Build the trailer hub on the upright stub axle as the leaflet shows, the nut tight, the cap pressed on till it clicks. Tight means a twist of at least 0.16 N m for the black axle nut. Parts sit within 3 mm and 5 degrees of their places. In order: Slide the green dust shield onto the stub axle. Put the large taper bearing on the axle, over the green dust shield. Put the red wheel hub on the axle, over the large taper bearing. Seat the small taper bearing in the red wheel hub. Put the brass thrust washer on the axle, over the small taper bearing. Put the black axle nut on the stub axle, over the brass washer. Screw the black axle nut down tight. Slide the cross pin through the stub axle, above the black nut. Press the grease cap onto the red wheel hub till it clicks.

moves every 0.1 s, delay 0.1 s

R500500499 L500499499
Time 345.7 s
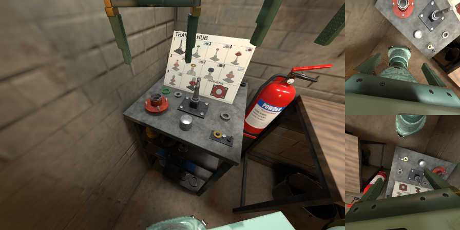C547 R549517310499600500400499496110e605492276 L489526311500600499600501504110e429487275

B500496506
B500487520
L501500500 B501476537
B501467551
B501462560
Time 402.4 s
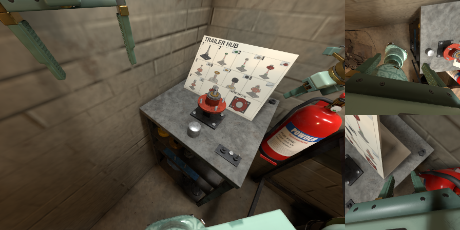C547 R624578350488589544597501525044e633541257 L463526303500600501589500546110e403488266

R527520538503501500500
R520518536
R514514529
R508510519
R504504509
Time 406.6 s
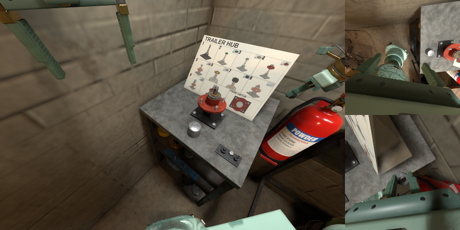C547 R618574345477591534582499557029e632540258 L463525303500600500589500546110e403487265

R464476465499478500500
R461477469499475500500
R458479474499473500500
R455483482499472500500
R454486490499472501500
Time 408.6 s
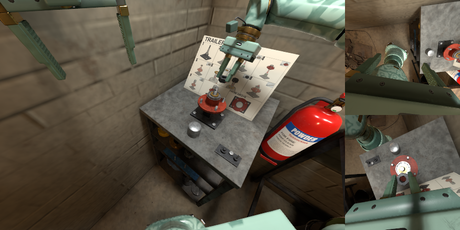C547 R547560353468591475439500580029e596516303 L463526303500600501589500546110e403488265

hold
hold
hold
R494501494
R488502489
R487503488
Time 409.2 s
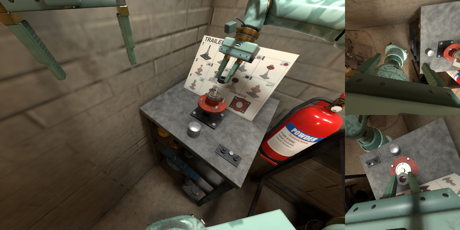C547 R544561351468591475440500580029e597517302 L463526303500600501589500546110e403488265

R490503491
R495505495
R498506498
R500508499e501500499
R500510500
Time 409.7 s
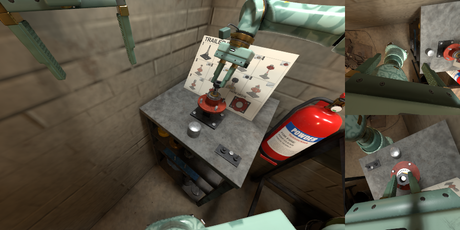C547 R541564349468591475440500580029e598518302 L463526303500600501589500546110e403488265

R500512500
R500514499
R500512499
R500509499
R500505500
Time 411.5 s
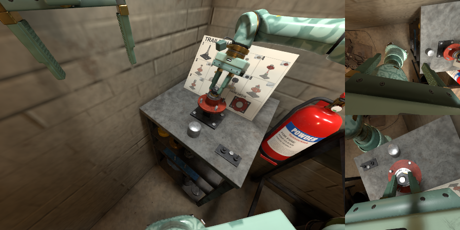C547 R541571349468591475440500580029e598520303 L463526303500600501589500546110e403488265

hold
R500499499
R500499499501500499500
R500500499503500496500
R501501499506500493500
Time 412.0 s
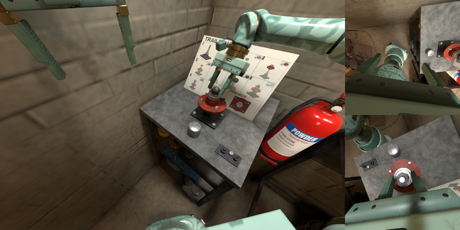C547 R541571349470593477440500580044e598520302 L463526303500600501589500546110e403488265

R501501499509500488500
R502500500512500485500
R502499501512500485500
R502499501510500487500
R502500501507500490500
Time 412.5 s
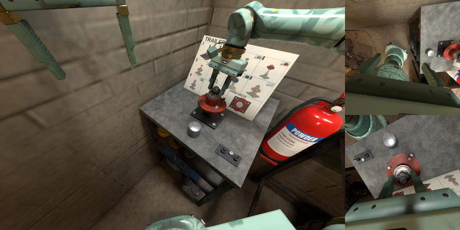C547 R542572349492599494440500580044e596514301 L463526303500600501589500546110e403488265

R501500501505500494500
hold
R500499499501500499500
hold
hold
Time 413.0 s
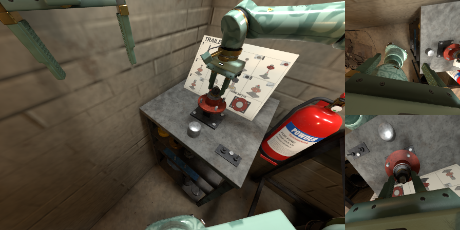C547 R542572350500600500440500580044e595512301 L463526303500600501589500546110e403488265

hold
hold
R500499499500500500460
R500499499500500500460
R500499499500500500460
R500499499500500500490
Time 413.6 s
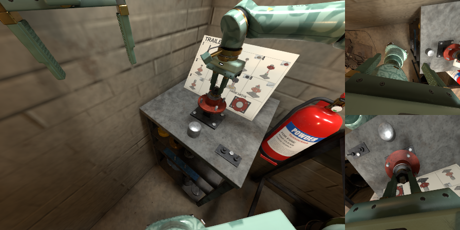C547 R542571350500600500440500580029e595512301 L463526303500600501589500546110e403488265

R500500499499501500490
R500501499499504500490
R500501499500509500500
R500502499500517500500
R500502499499524500500
R500502499499533500500
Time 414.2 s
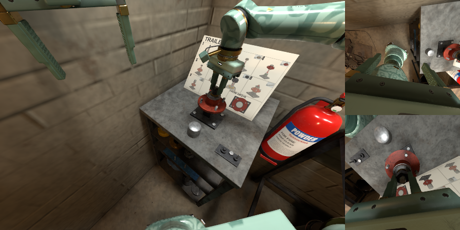C547 R542571350500600500461500592029e595513302 L463526303500600501589500546110e403488265

R500502499500541500500
R500501499499547500500
R500501499499551500500
R500501498499552500500
R500501498499553500500
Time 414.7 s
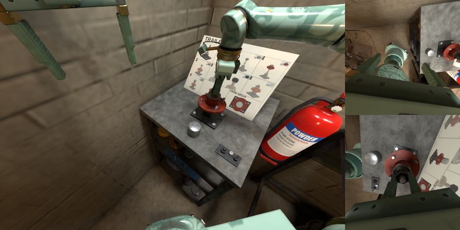C547 R542571350500600500545500589029e596515302 L463526303500600501589500546110e403488265

R500501498499553500500e501502500
R500501498499553500500
R500501498499552500500
R500501498499552500500
R500501498499553500500
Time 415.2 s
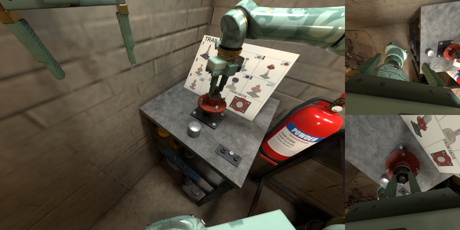C547 R542571350501600500600499501029e596516302 L463525303500600501589500546110e403487265

R500501498499553501500
R500501498499553501500
R500501498499553501500
R499501498499553501500
R499501498499553501500
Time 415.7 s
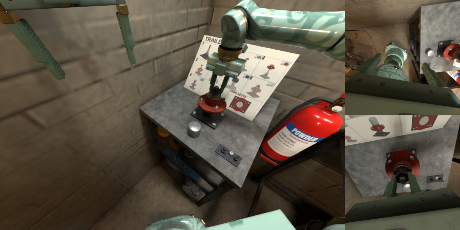C547 R542571350501600500556500417029e597519303 L463525303500600501589500546110e403487265

R499501498499553501500e501504501
R499501498500553501500
R499500498500549501500
R499500499499545501500
R499500499499537501500
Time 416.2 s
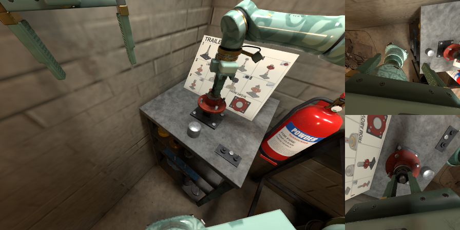C547 R542572350501600500470500405029e597521304 L463526303500600501589500546110e403488265

R499500499500528501500
R499500499500516501500
hold
hold
R500499499500500500500
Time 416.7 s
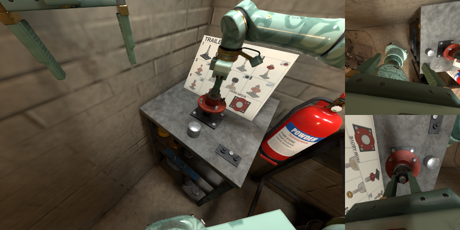C547 R542572350501600500452501412029e597522304 L463526303500600501589500546110e403488265

hold
hold
hold
R500499499500500500514
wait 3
R500500500500499500500
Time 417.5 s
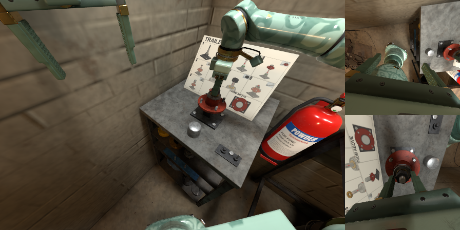C547 R542572350501600500452501412043e597522304 L463526303500600501589500546110e403488265

R499500500500491501500
R499500499500481501500
R500500499500470500500
R500500499500462500500
R500500499500455500500
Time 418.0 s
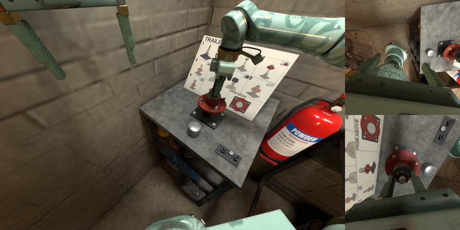C547 R542572350500600500493500400043e597521304 L463526303500600501589500546110e403488265

R500500500500451500500
R500499500501448500500
R500499499501448500500
R500499499500448500500
R500499499500448500500
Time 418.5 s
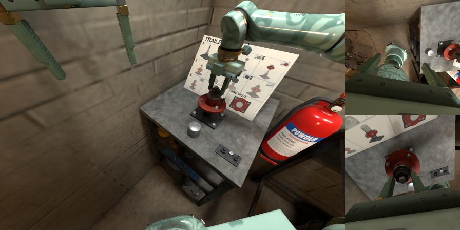C547 R542572350500600500578500437043e596519303 L463526303500600501589500546110e403488265

R500499500500448500500
R500500500500449500500
R500500499500449501500
R500499499501448501500
R500499499501448500500
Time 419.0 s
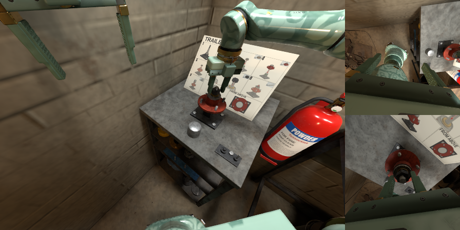C547 R542572350500600500592500539043e596517302 L463526303500600501589500546110e403488265

R500500499500449500500
R500500500500449500500
R500499500500449500500e499494498
R500499499500448500500
R500499499500448500500
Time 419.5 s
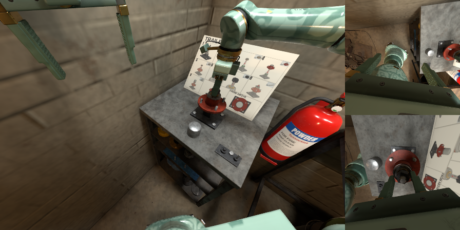C547 R542572350500600500519500598043e596514302 L463525303500600501589500546110e403488265

R500499500500451501500
R500500500500455501500
R500500499500462500500
R500499499500471500500
R500499500500483500500
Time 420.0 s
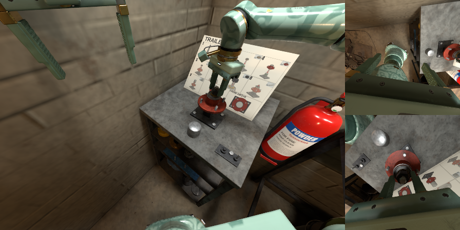C547 R542572350500600500450500587043e595513302 L463525303500600501589500546110e403488265

hold
hold
R500500499500500500460
R500500499501500500460
R500499499500500500471
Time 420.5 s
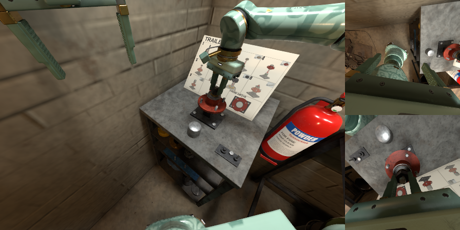C547 R542572350500600500448500585029e595513302 L463526303500600501589500546110e403487265

hold
R500499499500501500500
R500499499500509500500
R500499499500520500500
R500499499500531500500
R500499499500539500500
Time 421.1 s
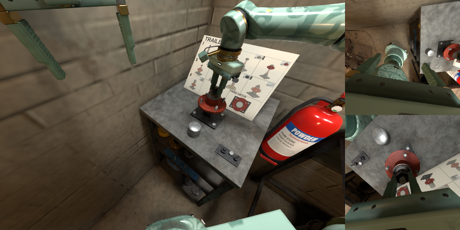C547 R542572350500600500473500596029e595514302 L463525303500600501589500546110e403487265

R500499499500546500500e500500500
R500499499500550500500
R500499498500552500500
R500499498500552500500
R500499498499552500500
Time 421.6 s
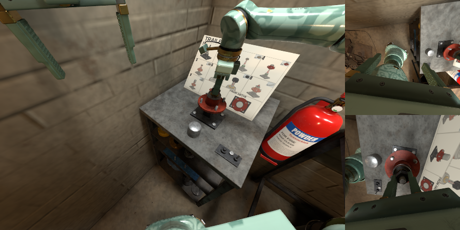C547 R542572350500600500562500579029e596515302 L463525303500600500589500546110e403487265

R500499498499553500500
R500499498499553500500
R500499498499552500500
R500499498499552500500
R500499498499553500500
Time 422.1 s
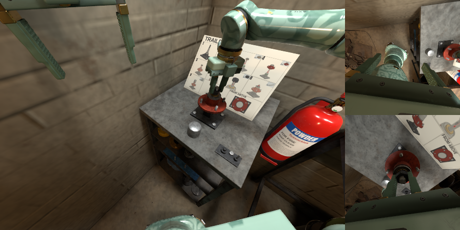C547 R542572350500600501600500501029e597517302 L463525303500600501589500546110e403487265

R500499498499553500500
R500499498499553500500e499501501
R499499498499553500500
R499499498499553501500
R499499498499552501500
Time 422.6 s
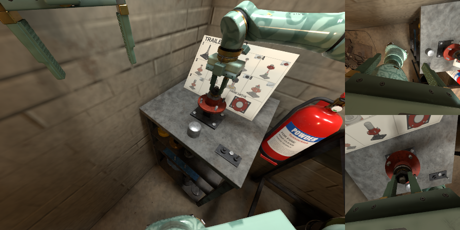C547 R542572350500600501546500411029e597519303 L463525303500600501589500546110e403487265

R499499498499552501500
R499499498499552501500
R499499499499552501500
R499499499499550501500
R499499499500547501500
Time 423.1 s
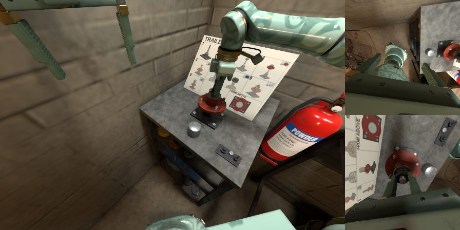C547 R542572350501600500461501408029e597523304 L463525303500600501589500546110e403488265

R499499499500539501500
R499499499500529501500
R499499499500517501500
hold
R499499499500501501500
